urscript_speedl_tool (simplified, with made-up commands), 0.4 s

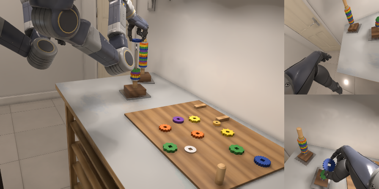R -13 211 1258, -10 93 35, 96 0 26, 28, tips 16 17 124, 15 75 125, 6 45 63, -10 43 56, -22 42 51. L -411 261 1269, 0 100 0, -41 0 -91, 96, tips 15 12 123, 21 -106 124, 4 -106 125, -13 -107 122, -28 -104 102. Base. Camera 501, 2 37 93, 100 -5 0

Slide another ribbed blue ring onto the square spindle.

right: speedl(in_tool([-0.032, -0.002, 0.072, -0.03, 0.00, 0.03]), a=5)
right: rq_move(222)
right: set_thumb([0.000, 0.000, 0.000])
right: set_index([0.000, 0.000, 0.000])
right: set_middle([0.000, 0.000, 0.000])
right: set_ring([0.000, 0.000, 0.000])
right: set_little([0.000, 0.000, 0.000])
left: speedl(in_tool([0.000, 0.000, 0.000, 0.00, 0.00, 0.00]), a=5)
left: rq_move(0)
left: set_thumb([0.000, 0.000, 0.000])
left: set_index([0.000, 0.000, 0.000])
left: set_middle([0.000, 0.000, 0.000])
left: set_ring([0.000, 0.000, 0.000])
left: set_little([0.000, 0.000, 0.000])
set_base([0.000, 0.000, 0.000])
